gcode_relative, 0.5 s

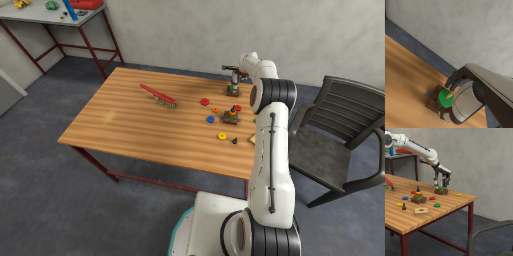R 904 70 61, 0 0 -100, 100 0 0, 63, tips 21 24 177, 34 108 178, 9 108 178, -15 58 85, -31 57 77. Base. Head 12 54. Camera 14 171 772, 57 12 -81, 20 -98 0

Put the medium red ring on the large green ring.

G91 G1 X-23.4 Y-7.0 Z48.3 A0.4 B-0.3 C5.1 S54.8
M100 (thumb) -0.2 4.4 -0.5
M100 (index) 0.0 -3.7 -0.5
M100 (middle) -0.4 -3.6 -0.5
M100 (ring) 0.2 -1.3 5.7
M100 (little) 0.5 -1.1 6.0
